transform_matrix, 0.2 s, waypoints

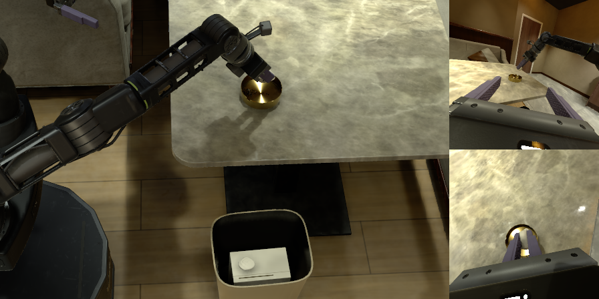R 727 170 851, 46 30 -84, 55 -84 0, 16. L 349 355 904, 86 -51 -7, -51 -86 -3, 110. Camera 527 -953 2141, 6 57 -82, 100 -6 3
right matrix: 0.700 0.547 0.458 0.727 0.458 -0.837 0.300 0.170 0.548 -0.001 -0.837 0.851; gripper: 0.016
left matrix: 0.044 -0.508 0.860 0.349 -0.063 -0.860 -0.505 0.355 0.997 -0.033 -0.070 0.904; gripper: 0.110

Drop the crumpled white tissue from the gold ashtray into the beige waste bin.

right matrix: 0.701 0.549 0.456 0.726 0.459 -0.836 0.300 0.170 0.546 -0.001 -0.838 0.851; gripper: 0.014
left matrix: 0.043 -0.508 0.860 0.349 -0.064 -0.861 -0.505 0.355 0.997 -0.034 -0.070 0.904
